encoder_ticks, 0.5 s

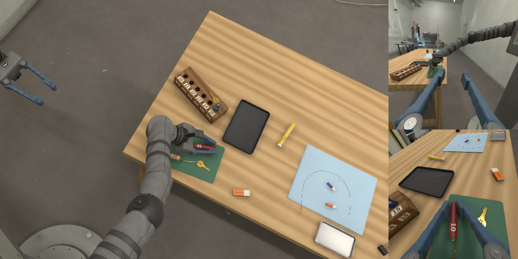R joints 78 -8 -124 39 -154 85 88, 762 -106 24, 59 -54 -60, -68 -73 0, 16. L joints -5 40 27 103 -88 108 -109, 413 335 226, 25 -96 -7, -96 -24 -11, 45. Camera 270 -279 1286, 36 19 -91, 72 -68 14
2938,1954,642,2489,301,3020,3051,16,1990,2502,2353,3215,1043,3282,802,45

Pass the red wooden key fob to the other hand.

2982,1984,651,2563,307,3043,3062,0,2027,2497,2318,3220,1025,3252,793,36
